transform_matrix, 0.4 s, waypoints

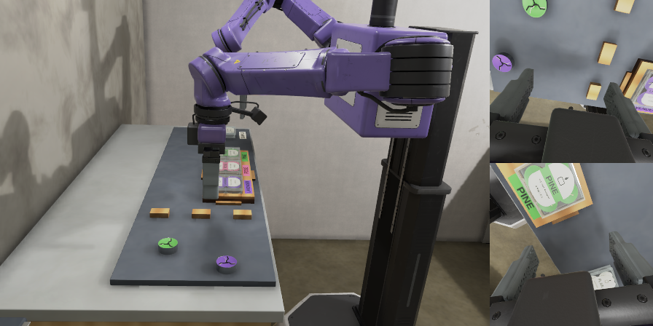R 431 -150 143, 0 0 -100, 96 -26 0, 94. L 478 322 124, 0 0 -100, -4 -100 0, 94. Base. Camera 493 1081 454, -10 -93 -36, -100 9 4
right matrix: 0.263 0.965 -0.005 0.431 0.965 -0.263 -0.003 -0.150 -0.004 -0.004 -1.000 0.143; gripper: 0.094
left matrix: 0.999 -0.043 0.003 0.478 -0.043 -0.999 -0.002 0.322 0.003 0.002 -1.000 0.124; gripper: 0.094
base: 0.000 0.000 0.000

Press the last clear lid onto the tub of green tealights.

done
